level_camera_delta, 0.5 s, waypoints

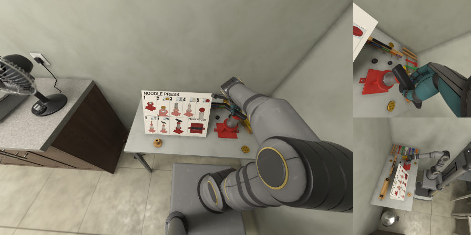R 297 466 379, 17 97 -19, 72 1 69, 21, tips 13 23 104, 18 57 105, 3 57 105. Base. Head 3 54. Camera 737, 0 81 59, 100 0 0

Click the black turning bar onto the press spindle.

R549477532501420500485t500512496i500492498m500495498 B500500500 E499500
